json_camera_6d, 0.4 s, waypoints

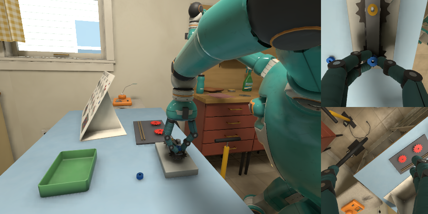R 168 -253 869, -3 97 26, -42 22 -88, 126, tips 0 -75 146, 12 74 147, -12 74 147. L 57 120 500, -3 97 26, 99 0 15, 8, tips 0 13 145, 12 -13 147, -12 -13 146. Base. Camera 318, 3 -97 -26
{"right": {"position": [0.168, -0.253, 0.869], "rotation": [0.909, 0.134, -0.396, -0.417, 0.223, -0.881], "gripper": 0.126, "thumb": [0.000, -0.075, 0.146], "index": [0.012, 0.074, 0.147], "middle": [-0.012, 0.074, 0.147]}, "left": {"position": [0.057, 0.120, 0.500], "rotation": [-0.146, -0.260, 0.954, 0.989, -0.004, 0.150], "gripper": 0.008, "thumb": [0.000, 0.013, 0.145], "index": [0.012, -0.013, 0.147], "middle": [-0.012, -0.013, 0.146]}, "base": [0.000, 0.000, 0.000]}

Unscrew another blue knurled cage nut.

{"right": {"position": [0.168, -0.253, 0.869], "rotation": [0.909, 0.134, -0.396, -0.417, 0.223, -0.881], "gripper": 0.126, "thumb": [0.000, -0.075, 0.146], "index": [0.012, 0.074, 0.147], "middle": [-0.012, 0.074, 0.147]}, "left": {"position": [0.056, 0.119, 0.502], "rotation": [-0.893, -0.148, 0.424, 0.448, -0.221, 0.866], "gripper": 0.000, "thumb": [0.000, 0.000, 0.140], "index": [0.012, -0.002, 0.143], "middle": [-0.012, -0.004, 0.143]}, "base": [0.000, 0.000, 0.000]}
